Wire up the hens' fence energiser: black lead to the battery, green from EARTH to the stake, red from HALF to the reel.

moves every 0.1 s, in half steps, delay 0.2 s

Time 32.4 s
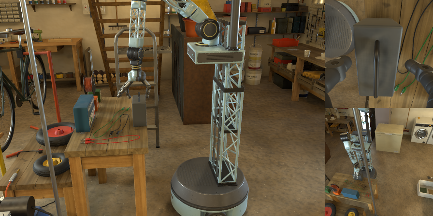C521 R459655717500600503400500497092t500440676i530624657m500556678r470624657e481474737

R496494466499500515500m500489488
R497494464499500515500m500490485
R497496463497500514500m500491489
R492504459492500514500t500508500i500499501m500497501r500499501
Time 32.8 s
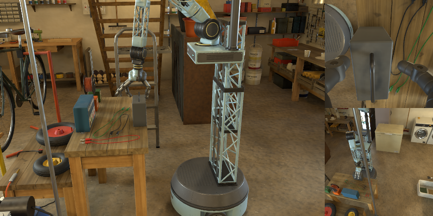C521 R458653710491600503400491498080t500438676i530625657m500540671r470625657e489472720

R489512457488498515500t500521499i500494505m500487499r500494505
R487516456487496517500t500504500i500501500m500499498r500501500e536530411
R485520456485496518500t500502500m500501496e528534423
R470534450475494520500t500500499i500503497m500503498r500503497e498554439
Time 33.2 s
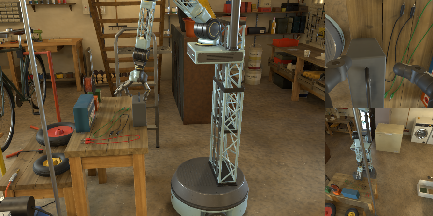C521 R456654701481598498402481498064t500445676i530623658m500532664r470623658e498474702

R456554442464488521500t500506496e461580457
R440570445458484514500t500501500e430602475
R431574452455482506500t500496501e407610509
R428570464456480498500e400610532
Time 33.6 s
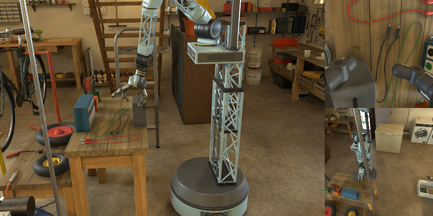C521 R450661690469593480405468498058t500450675i530624657m500531660r470624657e497484690

R429566477459480491500t500496501e404610544
R439566487460480482500t500489501m500497499e408612555
R449566498459480478500t500501501i500497503m500485494r500497503e406616577
R464566510458480475500t500518499i500495505m500474487r500495505
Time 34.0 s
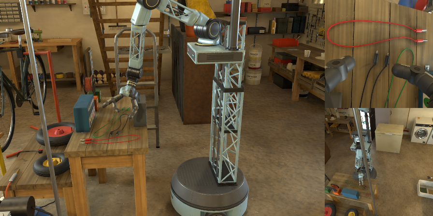C521 R435675680474583451406467495061t500447676i530624657m500530660r470624657e479506693

R476564519459480473500t500529496i500493506m500471483r500493506
R490558520464484477500t500526495i500492506m500482490r500492506
R497550518470490482500t500476500i500504496m500523511r500504496
R502538511480494490500t500471502
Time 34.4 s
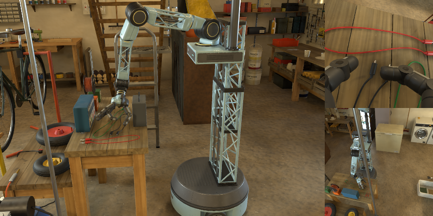C521 R428688680496569427403481488027t500457676i530620661m500507649r470620661e462531709

R500526506489498496500t500476502
R499512502t500490500
R499504502498500499500t500493500m500504501
Rt500493500
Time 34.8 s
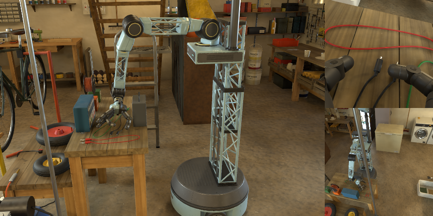C521 R428696682505557418402488485061t500442676i530623658m500527659r470623658e455546720

Rt500494500
Rt500500499
Rt500506499
Rt500509499
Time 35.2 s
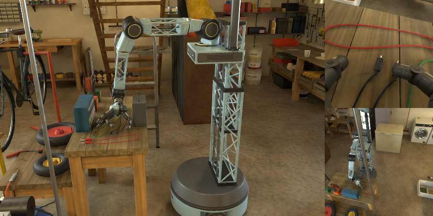C521 R428696682506556417402488485073t500434677i530624657m500530660r470624657e455547721

Rt500509500
Rt500509500
Rt500508500
Rt500505500
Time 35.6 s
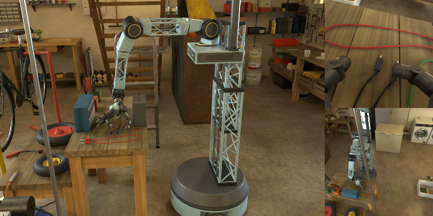C521 R428696682506556418402488485066t500441676i530624657m500530660r470624657e455547721

Rt500502500
Rt500499500
Rt500497500
Rt500496500
Rt500488501m500496499
